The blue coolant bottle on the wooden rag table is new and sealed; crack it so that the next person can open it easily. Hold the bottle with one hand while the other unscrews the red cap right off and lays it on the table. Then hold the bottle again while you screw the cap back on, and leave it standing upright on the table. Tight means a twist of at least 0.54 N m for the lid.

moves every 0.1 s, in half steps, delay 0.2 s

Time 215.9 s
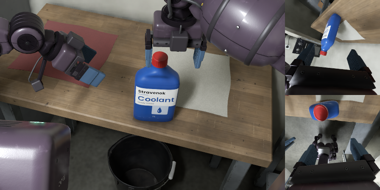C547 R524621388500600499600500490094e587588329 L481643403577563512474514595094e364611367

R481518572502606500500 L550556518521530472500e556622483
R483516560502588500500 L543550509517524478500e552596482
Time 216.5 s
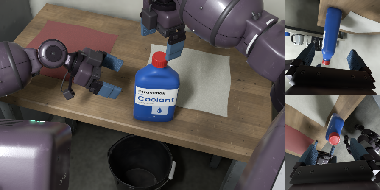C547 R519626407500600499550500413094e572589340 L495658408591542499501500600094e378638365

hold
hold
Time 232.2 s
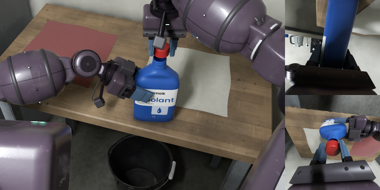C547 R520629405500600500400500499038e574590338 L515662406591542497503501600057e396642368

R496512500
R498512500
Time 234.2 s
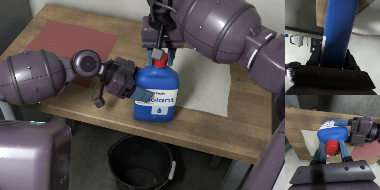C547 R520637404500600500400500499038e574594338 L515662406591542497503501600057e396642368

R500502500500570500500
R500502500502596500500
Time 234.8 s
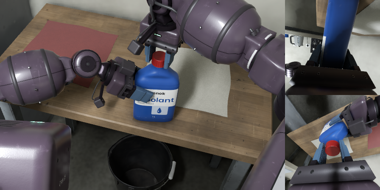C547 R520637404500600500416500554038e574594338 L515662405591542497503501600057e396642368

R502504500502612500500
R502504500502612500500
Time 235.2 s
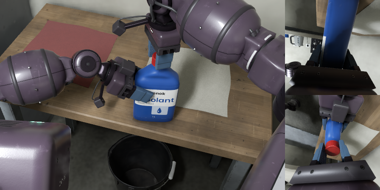C547 R520637404499600500478500597038e574595338 L515662405591542497503500600057e396642368

R502504500502614498500
R502504500502612498500
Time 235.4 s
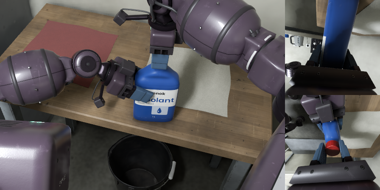C547 R520637405499600499516501599038e574595338 L515662405591542497503500600057e396642368

R502504500502612498500e500494500
R502504498502612498500
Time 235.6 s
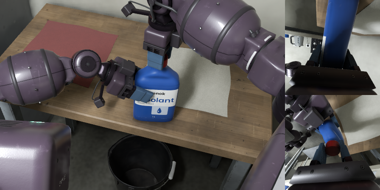C547 R520637405499600500553501585038e574595338 L515662405591542497503500600057e396642368

R502504498502612498500
R500504498500612498500
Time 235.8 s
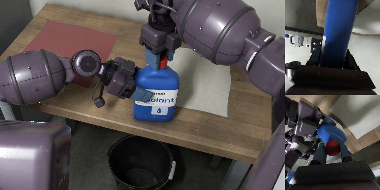C547 R520637405499600500581501558038e574595338 L515662405591542497503500600057e396642368

R500504500500612498500
R500504500500612498500
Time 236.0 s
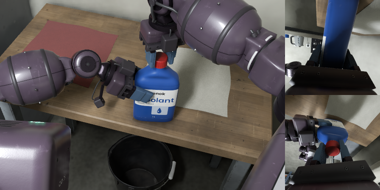C547 R520637405499600500597501523038e575595338 L515662405591542497503500600057e396642368

R500504498500612498500
R500504498500612498500
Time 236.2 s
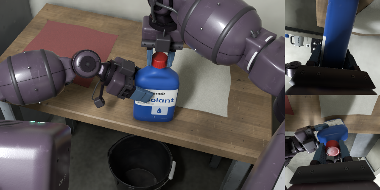C547 R520637405499600500599501485038e574595338 L515662405591542497503500600057e396642368

R500504498500610498500
R500504498498598498500
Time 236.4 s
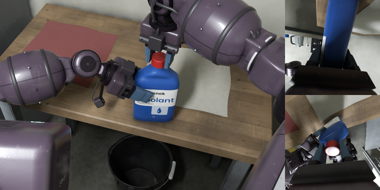C547 R520637405499600500586501448038e574595338 L515662405591542497503500600057e396642368

R498504498498582498500
R498504498498560498500
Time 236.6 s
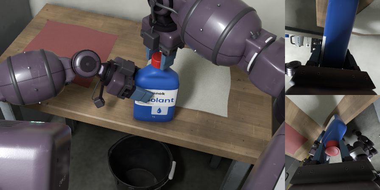C547 R520637405499600501560501420038e575596338 L515662405591542497503500600057e396642368

R498504498498542498500
R500504500498524498500
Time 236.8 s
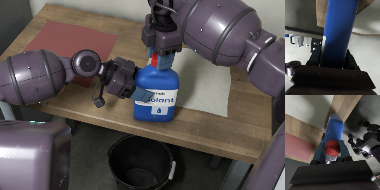C547 R520637405499600501534501406038e575596338 L515662405591542496504500600057e396642368

hold
hold
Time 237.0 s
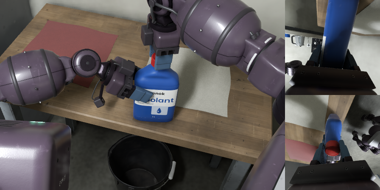C547 R520637405499600501520501402038e574596338 L515662405591542495505500600057e396642368

hold
R500500500500500500500
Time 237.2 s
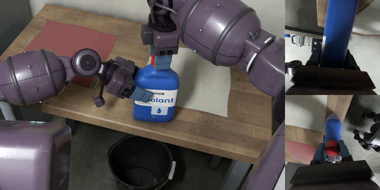C547 R520637405499600500517501401038e574596338 L515662405591542495505501600057e396642368

hold
hold
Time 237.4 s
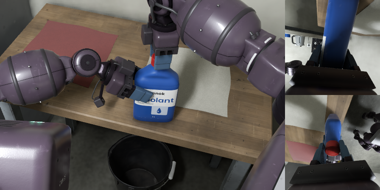C547 R520637405499600500517501401038e574596338 L515662405591542495505501600057e396642368

hold
R498500500500502500522 L500500502500496500521
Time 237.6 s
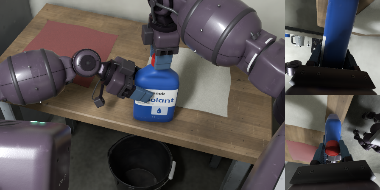C547 R520637405499600501518501402038e575596338 L515662405591542496504501600057e396642368

hold
hold
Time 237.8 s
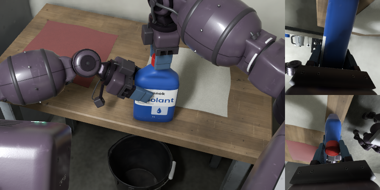C547 R520637405499600501518501402038e575596338 L515662405591542496504501600057e396642368

hold
L500502500
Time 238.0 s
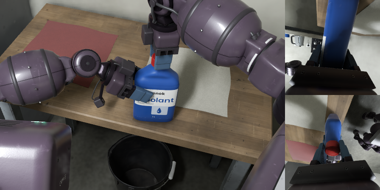C547 R520637405499600501518501402039e575596338 L515662405591542496504501600061e396642368

hold
R502500500500500500520 L500502500500500500516
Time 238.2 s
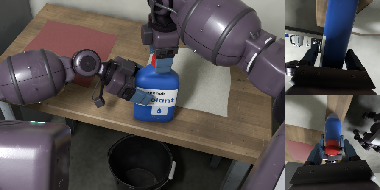C547 R520637405499600501517501402060e575596338 L515662406591542497503501600078e396642368

R500486500498504498500 L484500500
R500468498 L462498501
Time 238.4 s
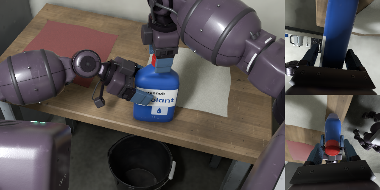C547 R520637405499600501517501401060e575596338 L515662406591542497503501600078e396642368

R497440488 L427492503
R501420474 L401486502
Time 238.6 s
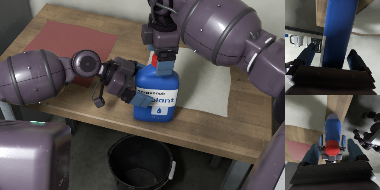C547 R520637405499600500516500401080e574596338 L514662406591542497503501600094e395642368

R503412456 L387476503e404480475
R503420440 L387468503e404472475
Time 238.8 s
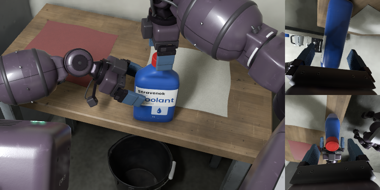C547 R520631404500600500516500401080e574593338 L508662406591542497503501600094e389642367

R503440438 L407466503
R504462450 L432474500
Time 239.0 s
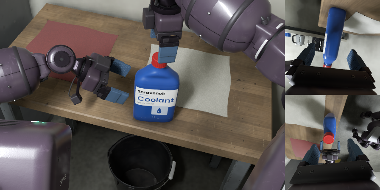C547 R520622400500600500515500401080e577588337 L496659406591542497503501600094e380640364

R502480470 L462482501
hold
